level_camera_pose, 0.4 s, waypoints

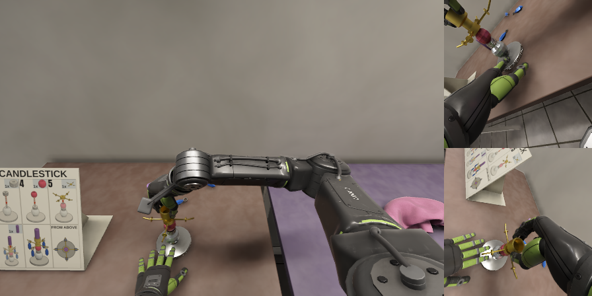R -151 465 369, -1 100 1, -79 -2 62, 26, tips 12 26 123, 24 66 125, 6 68 125, -11 43 56, -22 42 51. L -154 637 236, -9 100 4, 12 5 -99, 52, tips 69 -88 87, 34 -148 90, 6 -160 93, -23 -148 93, -49 -123 83. Base. Camera 623, 0 57 82, 100 0 0
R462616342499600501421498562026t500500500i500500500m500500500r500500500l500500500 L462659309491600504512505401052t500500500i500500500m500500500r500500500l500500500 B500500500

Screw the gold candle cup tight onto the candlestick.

R462618342500600500429500570011t513532487i498484495m500485495 L462660308491600500512501401036i499506508m503500499l500500498
